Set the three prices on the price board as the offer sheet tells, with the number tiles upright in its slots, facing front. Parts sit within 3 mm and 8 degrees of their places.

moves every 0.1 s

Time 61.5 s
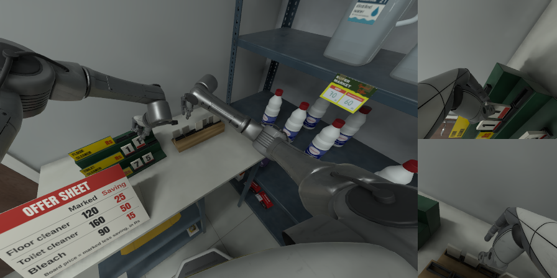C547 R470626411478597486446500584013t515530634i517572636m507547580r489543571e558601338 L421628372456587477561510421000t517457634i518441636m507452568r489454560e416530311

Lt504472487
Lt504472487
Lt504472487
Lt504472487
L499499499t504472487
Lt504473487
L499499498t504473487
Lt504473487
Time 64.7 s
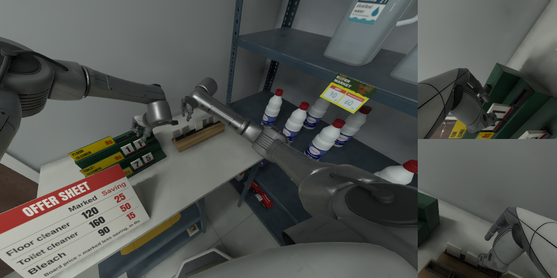C547 R470629411478597486447500584017t515527634i517574636m507547580r489543571e558602337 L422626371455587478559510420015t515472634i517426635m507454574r489455567e416528310

R500499498 L523469486498520502500i500498500m500499505r500501504
L529472483498528503500
L531475481498532503500
L531481480497533503500m499499502
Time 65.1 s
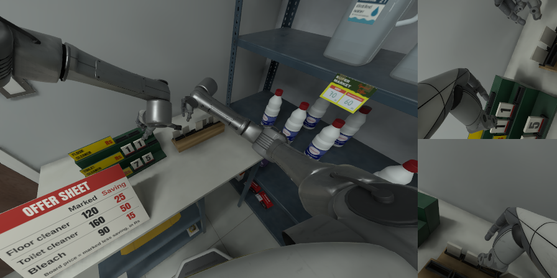C547 R470629411478597486446500584017t515527634i517574636m507547580r489543571e557603337 L432614366446584495524510403020t514475634i517424635m507453579r489456571e416512306

L529485481497533503500
L529488481497534503500
L529489480497534503500e497479488
L529491480497534503500e497482489
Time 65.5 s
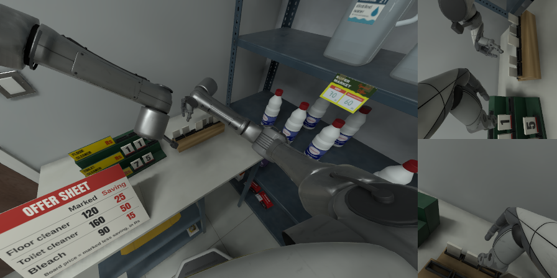C547 R470629411478597486446500584017t515527634i517574636m507547580r489543571e557602338 L445609359445581520474506404020t514475635i517424635m506453580r489456571e415501301

L529491480498533502500
L530491479497534502500
L530490479497533502500
L530489480498531502500
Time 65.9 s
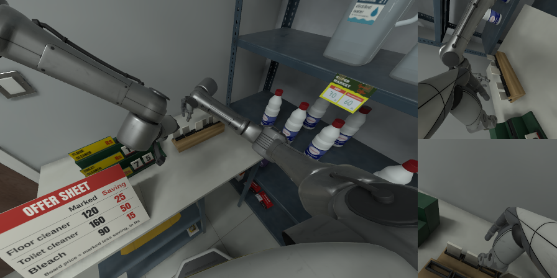C547 R470629412478597486446500584017t515527634i517574636m507547580r489543571e557603338 L459605351457580541431500428020t514475635i517424635m506453580r489456571e413494295

L529489482498527502500
L522494488498518501500
L513498495499509500500
L506501499
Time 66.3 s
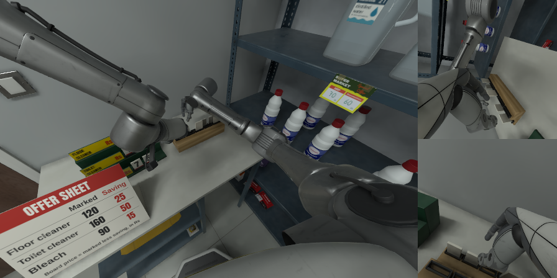C547 R470629412478597486447500584017t515527634i517574636m507547580r489543571e557603338 L469602347468580551413497450020t514475635i517424635m506453580r489456571e413490293

hold
hold
L499499498
R500500498t500502500i499498500
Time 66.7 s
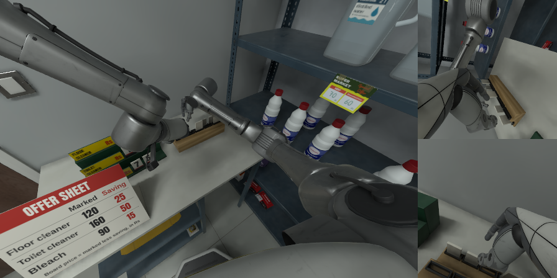C547 R470629411478597486447500584017t515527634i517574636m507547580r489543571e557602338 L469603347469580550413497450020t514475635i517424635m506453580r489456571e414491293

R500509498t501505500i500495500
R499520498500499501500i500494500
R499530498t500504500i500494500
R500534498t500503500i500494500
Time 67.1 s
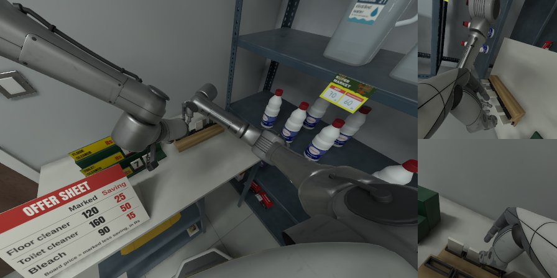C547 R470637411478596486446500584010t515532634i517569636m507547580r489543571e557606336 L469603347469580550413497450020t514475635i517424635m506453580r489456571e414491293

R500529498t500503500i500494500
R500520498t501503500i501494500
R500510498t501504500i501494500
Rt501504500i501494500
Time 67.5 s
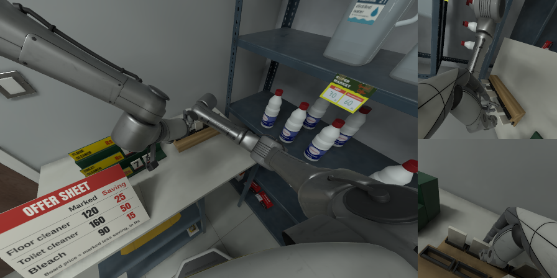C547 R470647411478596486446500584003t516535634i517561636m507547580r489543571e556609333 L469603347469580550413497450020t514475635i517424635m506453580r489456571e414491293

R500499499t501504500i501494499
Rt501504500
Rt499500500i500498499
Rt501511497i502488496m500500498r500500499
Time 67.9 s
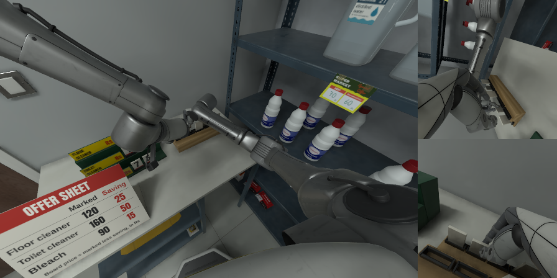C547 R470647411478596486446500584000t516538634i518558636m507547580r489543571e556609333 L469603347469580550413497450020t514475635i517424635m506453580r489456571e414491293

Rt502521491i504478490m500500496r500500497
Rt503529487i505471485
R500496499t503528488m500500496r500500497
R500493499t503528488i505472486m500500497r500500497
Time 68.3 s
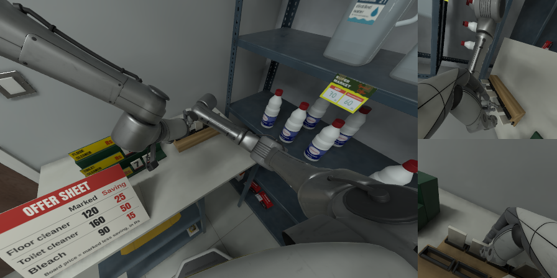C547 R470647411478596486446500584000t517540634i519555635m507547576r489543568e556609333 L469603347469580550413497450020t514475635i517424635m506453580r489456571e414491293

R500489498t503528488m500500497r500500497
R500484497500499500500t503528488m500500497r500500497
R499475495501494501500t503528488m500500497r500501497
R498467492501487503500t503528488m500500497r500501497
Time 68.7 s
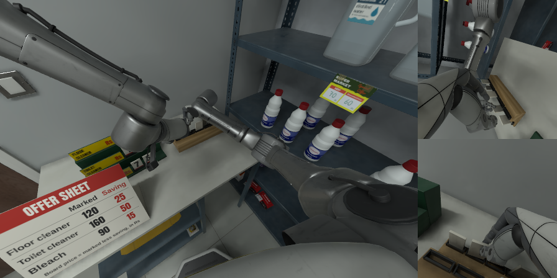C547 R470640410478596486443499582000t517539634i519555635m507547572r489543564e557607334 L469603347469580550413497450020t514475635i517424635m506453580r489456571e414491293

R496463484502478505500t503528488m500500497r500501497
R495463476504471506500t503528488m500501497r500501498
R494470470504467507500t503528488r500501498
R493476467503466507500t503528488m500501499r500501499
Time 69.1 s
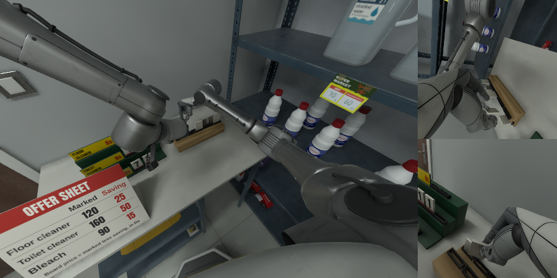C547 R468626401476595482417489554000t517539634i519555635m507548568r489545561e563601338 L469603347469580550413497450020t514475635i517424635m506453580r489456571e413491293

R493482466503466507500t503528488m500501499r499502499
R493485464503465508500t503528488
R494488463503465508500t503528488
R493489463503466508500t503528488
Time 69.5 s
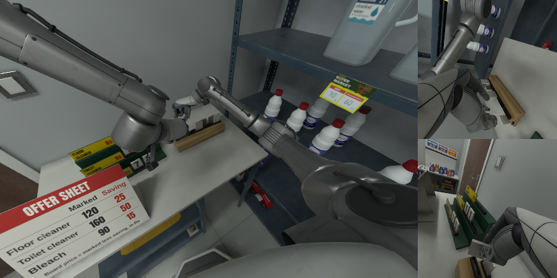C547 R465620387477594476403478507000t517539634i519555635m507549568r488547560e563598340 L469603347469580550413497450020t514475635i517424635m506453580r489456571e414491293

R492489461503466507500t504528488
R490489459503466507500t504528488
R489488458503469507500t504528488
R489488458502473505500t504528488
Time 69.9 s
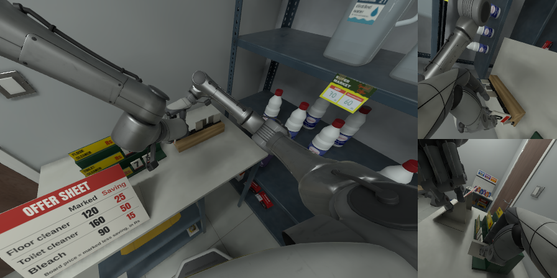C547 R462616370480594471414469460000t517539634i519555635m507549568r488547560e556596341 L469603347469580550413497450020t514475635i517424635m506453580r489456571e414491293

R491491465501484503500t504528487
R493494473500494501500t504528487i505473486
R497497484t504528488
Rt503528488
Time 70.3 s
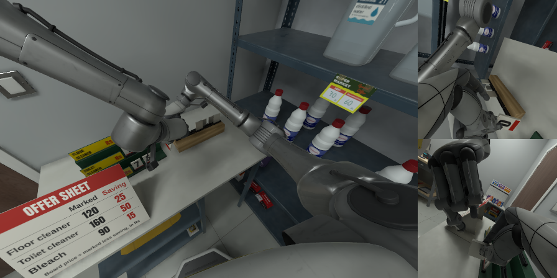C547 R459613359481594470421468448000t517540634i518555635m507549568r488547560e554598341 L469603347469580550413497450020t514475635i517424635m506453580r489456571e414491293

Rt504528488
R500500499t504528488
Rt504528488
Rt504528488
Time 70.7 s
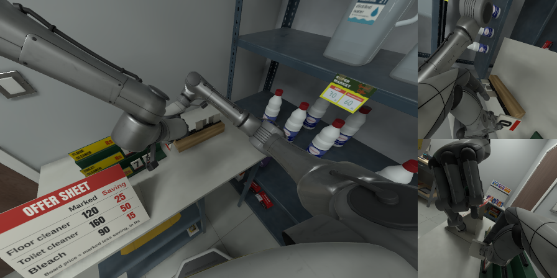C547 R459614359482593469421467448000t517540634i518555635m507549568r488547560e554598340 L469603347469580550413497450020t514475635i517424635m506453580r489456571e414491293

Rt504528488 L500503501499498503500t501495500i500503500
Rt504528488 L499510507497494507500t501494500i499504500
Rt504528488 L496516512495491511500t501494500e550496512
Rt504528488 L493521514494489514500t501495500i500505500
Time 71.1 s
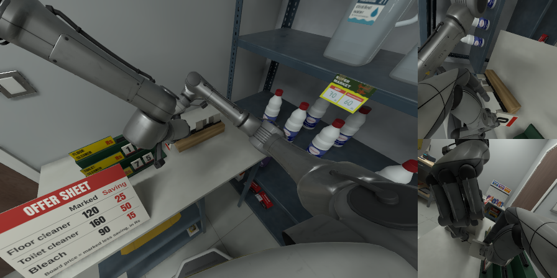C547 R459614359482593469421468448000t517540634i518555635m507549568r488547560e554598341 L468607350458579544418487444014t515470635i516426635m506453580r489456571e426489296

Rt504528488 L491521512495490511500t501495500i500505500
Rt504528488 L490517508t501495500i500505500
Rt504528488 L491510503499499501500t501495500i500505500
Rt504528488 Lt501495500i501505500
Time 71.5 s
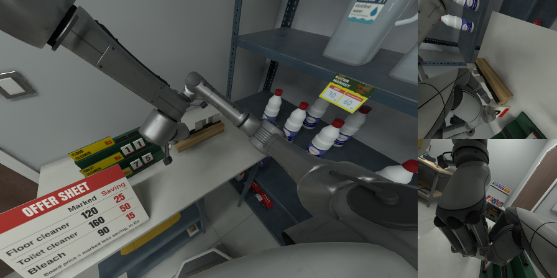C547 R459614358481593469421467448000t517540634i518555635m507549568r488547560e554598340 L463614354446576536425476438005t516464634i517432636m506453580r489456571e435492300

Rt504528488 L498500499t501495500i501505500
Rt504528488 L501499499t501496500i501505500
Rt503528488 Lt501495500i500505500
Rt503528488 Lt500500499i500505500
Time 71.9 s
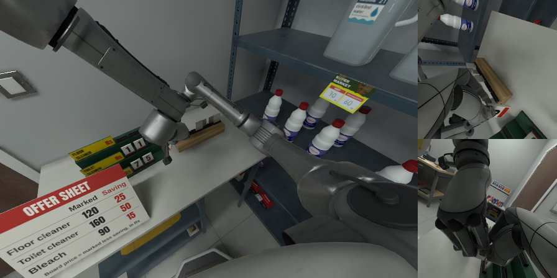C547 R459614359481593470421467448000t517540634i518555635m507549568r488547560e554598341 L463615354446576536425476439000t517460635i518438636m506453580r489456571e436493300

Rt503528488 Lt500501500i500505500
Rt503528488 Lt500499500
Rt503528488 L499499498t502486496i502510496m500500498r500500499
Rt503528488 Lt503474490i504520490m501500496r500500497
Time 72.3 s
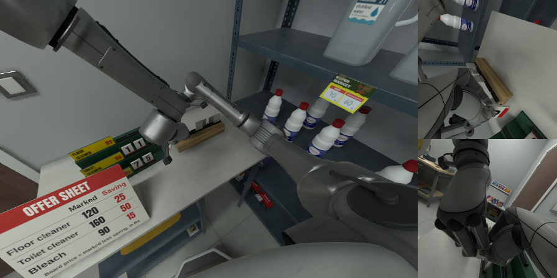C547 R459614358481593469421467448000t517540634i518555635m507549568r488547560e554598340 L463615354446576536425476439000t517460635i518441636m506452580r489456571e436493300

Rt503528488 Lt504468485i505527485
Rt503528488 Lt503470486m500500497r500500497
Rt503528487 Lt503471486m500500497r500500497
Rt502515495i503486494 Lt503471487i505527486m500500497r500500497
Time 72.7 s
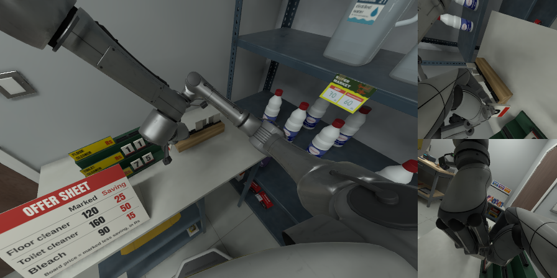C547 R459614358482593469421467448000t517540634i518555635m507549568r488547560e554598340 L463615354446576536425476439000t517457634i518442635m507452576r489456567e436493300

R499498499t500501500i500500501 L500498498t503471487m500500497r500500497
Rt500499500 Lt503471487m500500497r500499497
R499498498i499500500 L500498498t503471486m500500497r500499497
R500494500t500499499i499500499 Lt503471486m500500497r500499497
